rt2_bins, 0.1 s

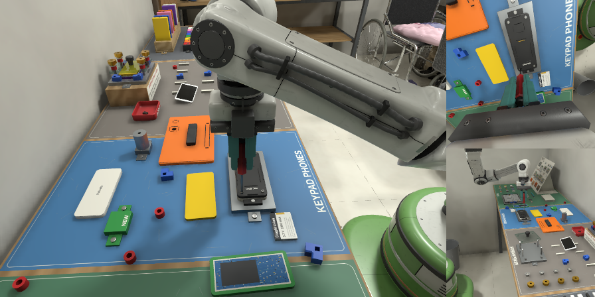R 635 117 908, 0 0 -100, -100 4 0, 15. Base. Camera 660 476 1208, 1 -79 -61, -100 1 -4

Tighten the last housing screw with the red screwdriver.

0 128 128 128 128 128 86 255 128 128 128
